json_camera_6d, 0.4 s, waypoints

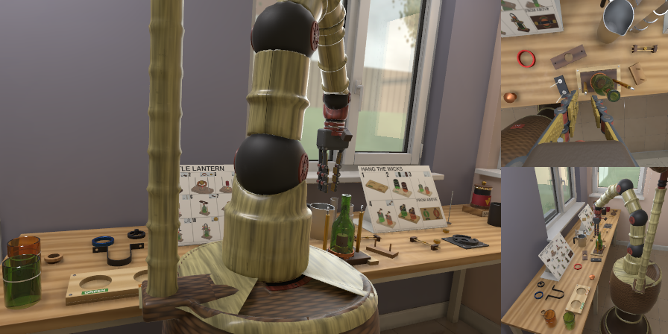R 252 58 1131, -5 98 17, 95 -1 32, 28. Base. Camera 486, 6 -99 -16
{"arm": {"position": [0.252, 0.058, 1.131], "rotation": [-0.314, -0.179, 0.932, 0.948, -0.005, 0.318], "gripper": 0.028}, "base": [0.000, 0.000, 0.000]}

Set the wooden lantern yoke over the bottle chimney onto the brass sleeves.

{"arm": {"position": [0.208, 0.065, 1.169], "rotation": [0.197, -0.151, 0.969, 0.979, 0.084, -0.186], "gripper": 0.073}, "base": [0.000, 0.000, 0.000]}
